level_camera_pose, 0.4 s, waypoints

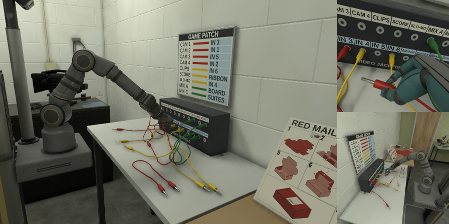R -17 361 1136, -14 86 49, 98 5 19, 4, tips 13 25 104, 14 47 105, 5 37 54. Base. Camera 459, 0 24 97, 100 -1 0
R496590534486586549598505519004t500500500i500500500m500500500 B500500500

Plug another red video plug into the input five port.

R507586545502591541597508478000t502519493i503482491
